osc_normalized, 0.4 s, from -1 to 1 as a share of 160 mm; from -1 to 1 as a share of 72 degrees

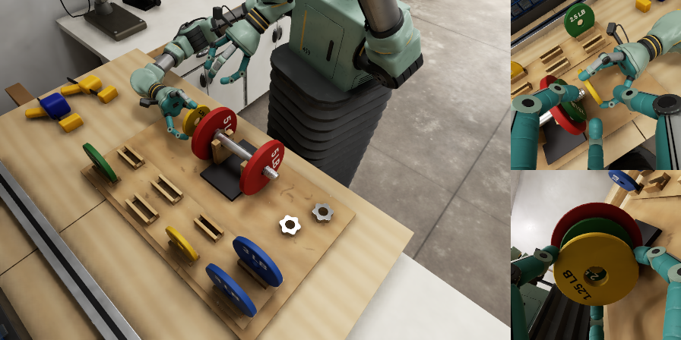R 505 -36 105, -25 97 0, 0 0 -100, 93, tips 0 -54 146, 47 28 146, -46 28 146. L 420 -50 223, 75 -6 -65, 6 -98 16, 46, tips 0 31 146, 27 -16 146, -27 -16 146. Base. Camera 720 584 738, -33 -49 -81, -83 55 1

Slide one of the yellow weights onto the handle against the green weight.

[-0.018, 0.042, -0.003, 0.000, 0.000, 0.000, -0.10, 0.000, 0.000, 0.000, 0.000, 0.000, 0.000, 0.000, 0.000, 0.000, 0.001, -0.003, 0.000, 0.000, 0.000, 0.000, 0.34, 0.000, 0.000, 0.000, 0.000, 0.000, 0.000, 0.000, 0.000, 0.000, 0.000, 0.000, 0.000]
